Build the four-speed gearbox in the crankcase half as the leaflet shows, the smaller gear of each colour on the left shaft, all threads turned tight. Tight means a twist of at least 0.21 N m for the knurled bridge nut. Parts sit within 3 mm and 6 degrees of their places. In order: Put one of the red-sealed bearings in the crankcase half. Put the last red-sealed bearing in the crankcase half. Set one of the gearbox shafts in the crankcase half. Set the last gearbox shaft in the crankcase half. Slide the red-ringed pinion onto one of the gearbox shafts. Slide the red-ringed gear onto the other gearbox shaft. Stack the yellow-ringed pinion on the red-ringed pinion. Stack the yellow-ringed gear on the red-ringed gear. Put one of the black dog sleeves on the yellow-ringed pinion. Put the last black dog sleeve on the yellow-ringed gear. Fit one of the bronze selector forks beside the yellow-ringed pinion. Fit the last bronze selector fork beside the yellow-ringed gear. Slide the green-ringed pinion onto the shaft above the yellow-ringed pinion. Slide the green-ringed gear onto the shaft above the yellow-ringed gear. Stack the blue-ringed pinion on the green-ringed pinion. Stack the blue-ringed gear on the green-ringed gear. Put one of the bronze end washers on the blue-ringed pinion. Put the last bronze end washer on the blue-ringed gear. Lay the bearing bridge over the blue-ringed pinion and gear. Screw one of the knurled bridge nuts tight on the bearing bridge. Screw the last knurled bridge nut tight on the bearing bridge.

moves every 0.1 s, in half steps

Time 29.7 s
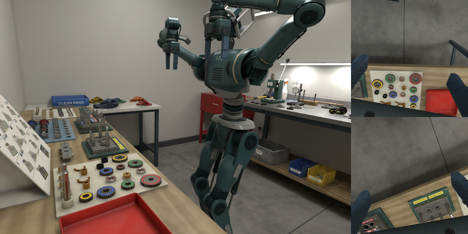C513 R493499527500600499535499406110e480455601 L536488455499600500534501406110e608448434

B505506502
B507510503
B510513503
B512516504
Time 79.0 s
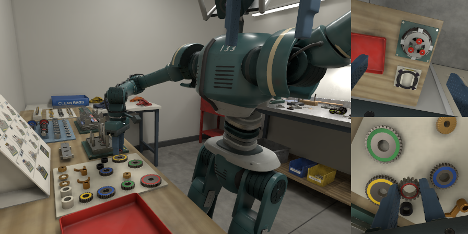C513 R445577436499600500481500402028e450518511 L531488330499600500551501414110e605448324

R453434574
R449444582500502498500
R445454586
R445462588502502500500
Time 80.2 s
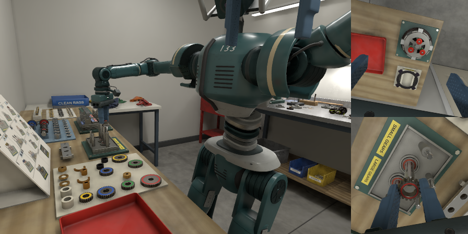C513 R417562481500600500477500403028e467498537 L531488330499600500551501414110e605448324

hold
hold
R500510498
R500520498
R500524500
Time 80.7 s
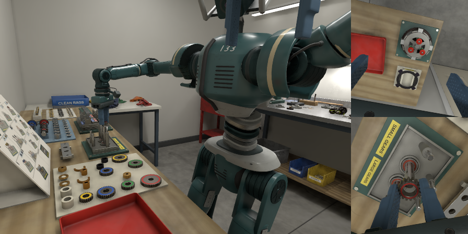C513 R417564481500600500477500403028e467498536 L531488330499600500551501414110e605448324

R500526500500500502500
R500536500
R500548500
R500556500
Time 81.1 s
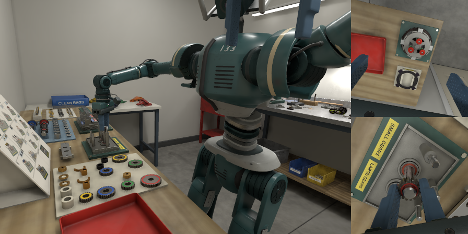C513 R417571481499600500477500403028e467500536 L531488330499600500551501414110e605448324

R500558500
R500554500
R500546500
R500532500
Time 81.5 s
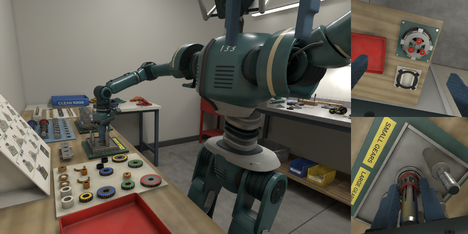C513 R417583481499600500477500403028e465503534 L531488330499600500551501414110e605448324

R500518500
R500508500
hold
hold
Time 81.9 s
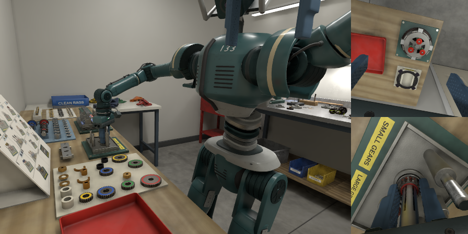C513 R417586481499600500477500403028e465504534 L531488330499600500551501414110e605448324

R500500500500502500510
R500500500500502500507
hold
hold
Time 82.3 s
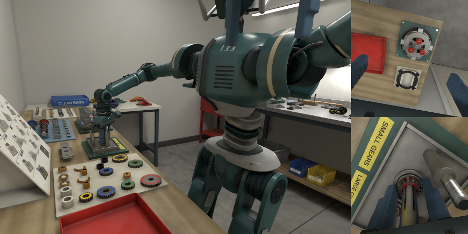C513 R417586481499600500477500403035e465504534 L531488330499600500551501414110e605448324

hold
hold
R500486500
R500468500
R500442500
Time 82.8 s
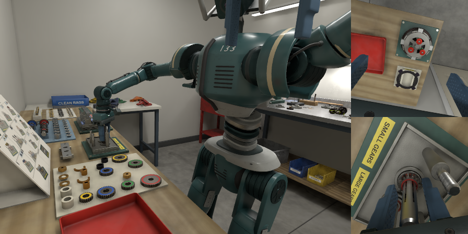C513 R417581481499600500477500403035e465503534 L531488330499600500551501414110e605448324

R502422498500498500500
R504412496
R508416490500496500500
R522434476500494498500
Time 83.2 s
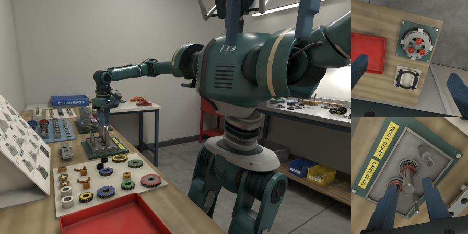C513 R418563479498600500479500402035e467498536 L531488330499600500551501414110e605448324

R538456460500492498540
R553478440500490500540
R563496425500488500540e474512480
R569510421500486498532
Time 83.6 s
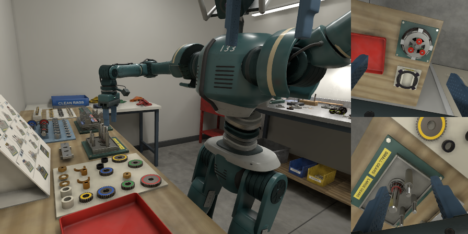C513 R430559466499600500487500401062e465500534 L531488330499600500551501414110e605448324

R569516421500486500500
R569524423500486500500
R569526423500484498500
R567530423500484498500
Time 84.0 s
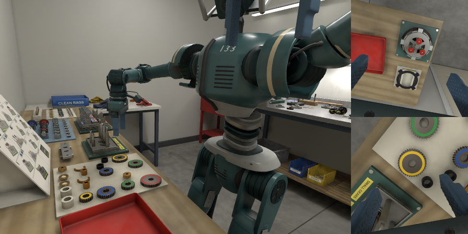C513 R445564449499600500498500400081e456507525 L531488330499600500551501414110e605448324

R567532423500486500500
R567534423498486500500
R565534425498484500500
R565536425500484500500e471546412
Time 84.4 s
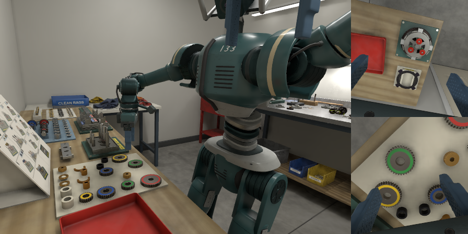C513 R459572433499600500509500400081e449518509 L531488330499600500551501414110e605448324

R565538425500486500500
R563538425500486500500
R563538427500488498500
R561536429498488498500
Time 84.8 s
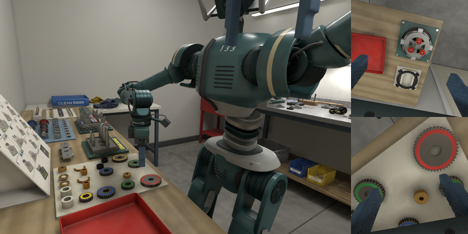C513 R473580417500600500518500402081e446528489 L531488330499600500551501414110e605448324

R555534438498490500500
R542526454500492500500
R526518472500496500500
R512508486
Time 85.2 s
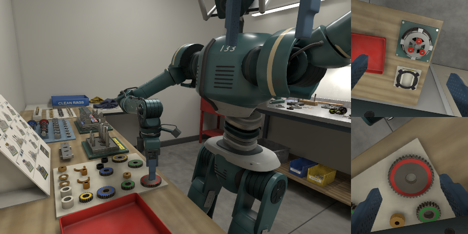C513 R481585408500600500523500403081e448535475 L531488330499600500551501414110e605448324

hold
hold
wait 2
R500510500
R500522500
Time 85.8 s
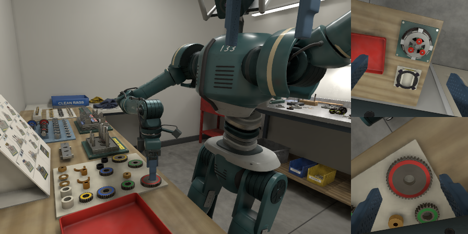C513 R481586407500600500523500403081e448535475 L531488330499600500551501414110e605448324

R500532500
R500532500e504506504
R500526500e502504504
R500516500498500500460e502502504
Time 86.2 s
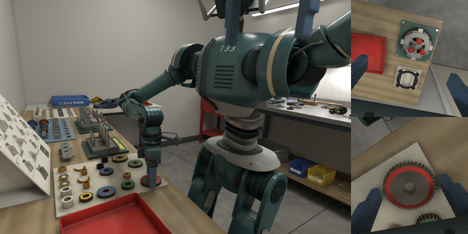C513 R481592407500600500523500403081e449537476 L531488330499600500551501414110e605448324

R500508500500500500460
R500502500500500500460
R500500500500500500460
R500500500500500500490
R500500500500500500490
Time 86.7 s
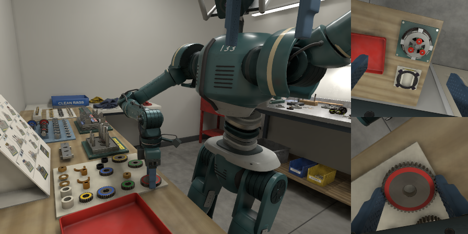C513 R481593407500600500523500403069e449537476 L531488330499600500551501414110e605448324

R500500500500500500490
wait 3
R496488506500498500500
R488476514500494500500
R472460532500488500500
R454450550500482500500
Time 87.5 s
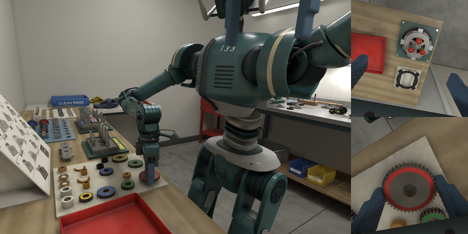C513 R479589411500600500527500404069e447534480 L531488330499600500551501414110e605448324

R443446564500476500500
R437448573500474500500
R437452577500472500500
R435454577500470500500
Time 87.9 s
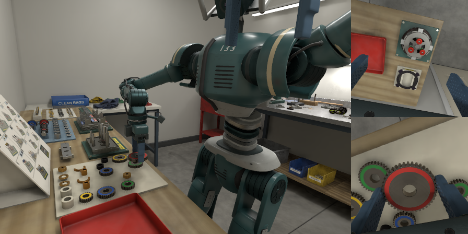C513 R465578426500600499545499411069e446522499 L531488330499600500551501414110e605448324

R435456577502468500500
R433458575502468500500
R433460577500468500500
R433462577500468500500
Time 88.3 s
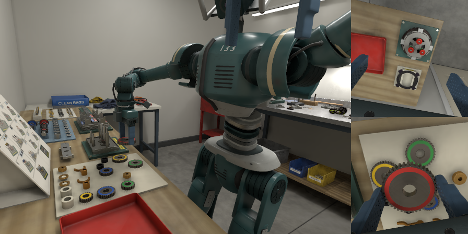C513 R451569443500600499564499424069e452510518 L531488330499600500551501414110e605448324

R431464577500466502500
R431464579502466502500
R431466579502466500500
R431468579500468500500
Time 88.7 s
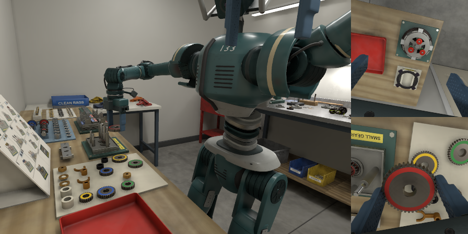C513 R436561460500600500581500442069e461501531 L531488330499600500551501414110e605448324

R429472581500468500500
R429474581500468502500
R427482581500470502500
R429490579500472500500
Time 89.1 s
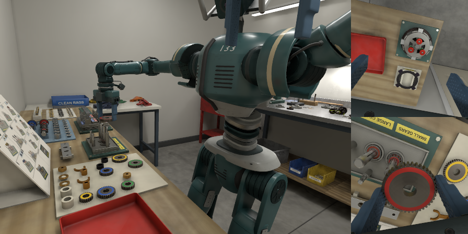C513 R421556477499600500592500461069e468497537 L531488330499600500551501414110e605448324

R439506571502476500500
R452518554502480502500
R470526532500486502500
R488528514500492500500
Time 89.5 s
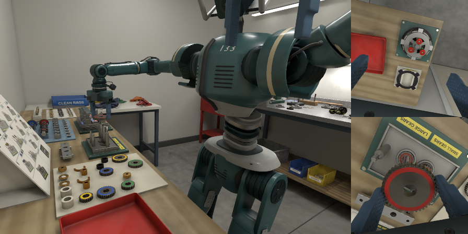C513 R411559489499600500597501475069e469496537 L531488330499600500551501414110e605448324

R498518504
hold
hold
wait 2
R502504508
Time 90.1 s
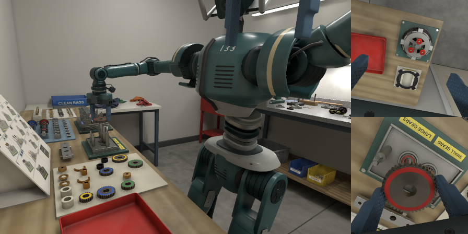C513 R410562490500600500597501477069e468497537 L531488330499600500551501414110e605448324

R502510514
R502518512
R500524504
R500532500
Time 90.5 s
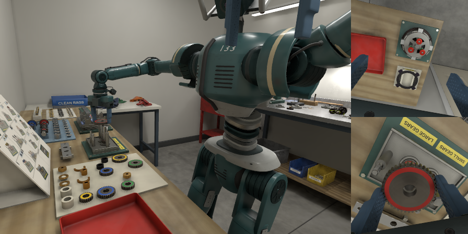C513 R411566492500600500597500476069e469497538 L531488330499600500551501414110e605448324

R500542500
R500554500
R500560500
R500558500
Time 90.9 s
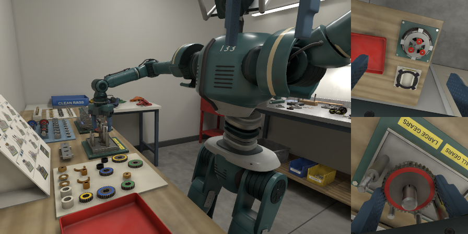C513 R411577492500600500597500477069e467499536 L531488330499600500551501414110e605448324

R500548500
R502534500
R502518500
R500506498
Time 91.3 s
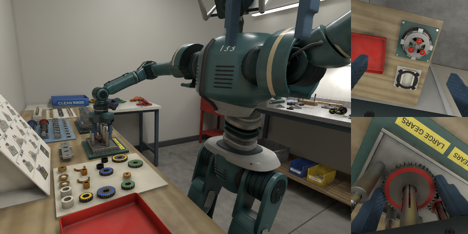C513 R411585492499600500597501477069e466501535 L531488330499600500551501414110e605448324

hold
hold
hold
R502500500500500500510
R500500500500500500507
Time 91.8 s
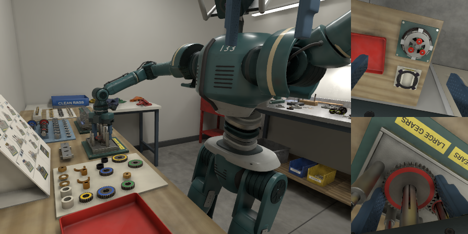C513 R411586492499600500597501477071e466501535 L531488330499600500551501414110e605448324

hold
hold
hold
hold
R502486500
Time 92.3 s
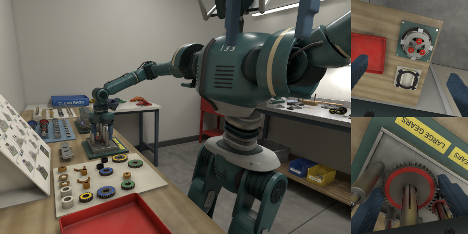C513 R411585492500600500597501477076e466501535 L531488330499600500551501414110e605448324

R502468500
R500442500
R500422498
R502414492
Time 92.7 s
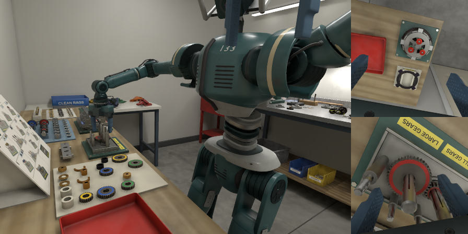C513 R411574492499600500597501477076e468498537 L531488330499600500551501414110e605448324

R506422482500498500471
R512440456
R517460432
R521478412e464514470
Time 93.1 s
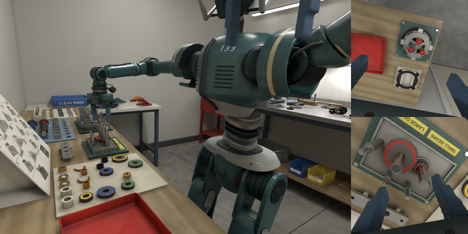C513 R413561483499600500597501477056e467498536 L531488330499600500551501414110e605448324

R523494402e454514460
R523504396e452522452
R525512398e452528446
R527518398e454528442
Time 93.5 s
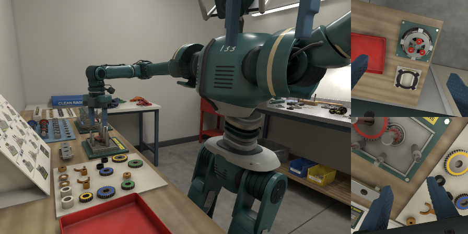C513 R418561461499600500597501477047e457502526 L531488330499600500551501414110e605448324

R525520398e453528434
R523524398e455528428
R523526400
R525526400
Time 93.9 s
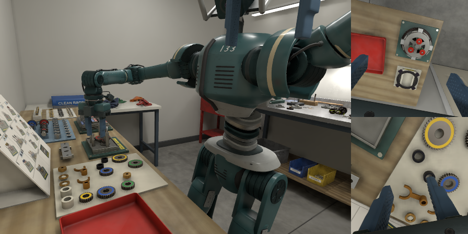C513 R423566439500600500597500477047e447508511 L531488330499600500551501414110e605448324

R525530400
R523532400
R523532402
R523532402
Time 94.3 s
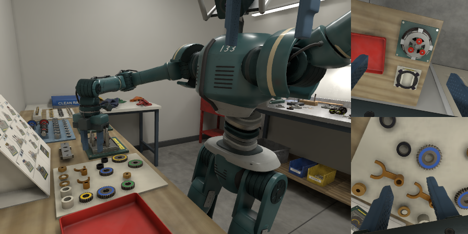C513 R428572418500600500597500477047e441515492 L531488330499600500551501414110e605448324

R523532402
R523534402e497516402
R523534402
R521532406
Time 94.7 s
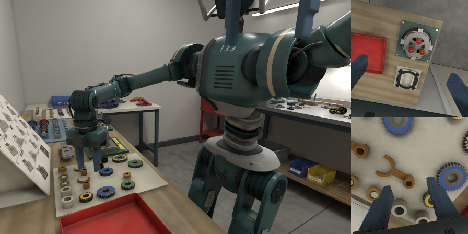C513 R433580396500600500597500477047e441519471 L531488330499600500551501414110e605448324

R521530416
R515522438
R510514460
R504506482
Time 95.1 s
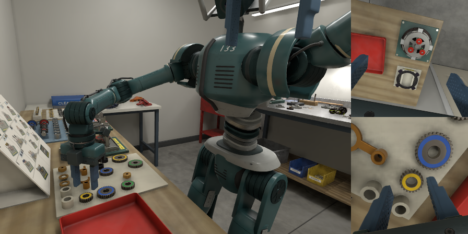C513 R437585383500600500597500477047e444523457 L531488330499600500551501414110e605448324

R500502494
hold
hold
R500510502
R498522502
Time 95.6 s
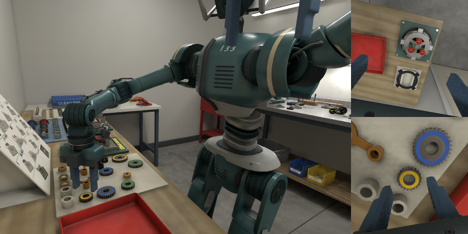C513 R437586382500600499597500477047e444523457 L531488330499600500551501414110e605448324

R498532500
R500534500
R502526500
R500516500500502500460
